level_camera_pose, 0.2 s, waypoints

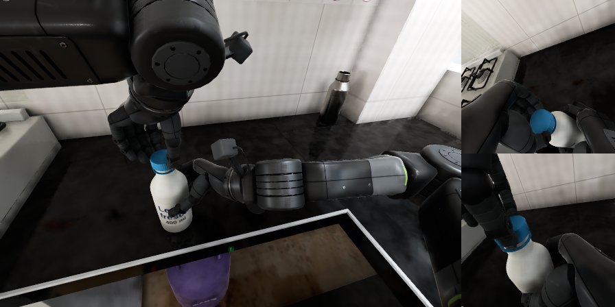R -106 322 262, -77 60 -21, -26 0 96, 62, tips 15 10 125, 21 87 126, 4 87 125, -12 84 122, -27 83 109. L -109 216 264, 0 100 0, 74 0 -68, 34, tips 14 -22 124, 21 -71 125, 4 -71 125, -12 -65 122, -28 -67 109. Camera 408, 2 62 78, 100 -3 0
R473581316423560479474500596062t500500500i500500500m500500500r500500500l500500500 L473554316500600500574500432034t500500500i500500500m500500500r500500500l500500500

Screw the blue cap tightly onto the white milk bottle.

R473581316423560479474500596047t499532494i499482499m500488499r500495500l500501500 L473555316500600500574500432019t503471491i499518495m500512496
